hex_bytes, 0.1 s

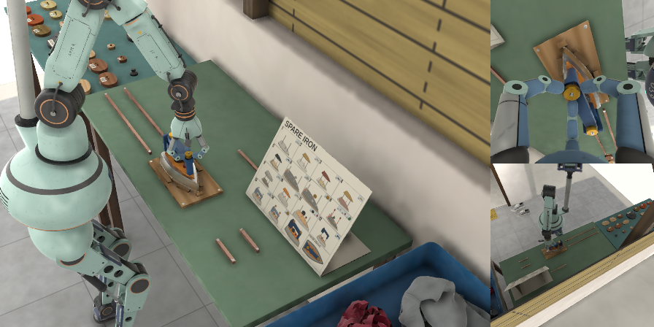R -177 1117 1412, 0 100 0, -93 0 38, 29, tips 0 -22 132, 19 11 133, -20 12 133. Base. Camera 1246, 0 63 78, 100 0 0

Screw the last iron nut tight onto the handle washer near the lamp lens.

80080080780080080DCEF80081C8077E17F47FF8137E8801800800800
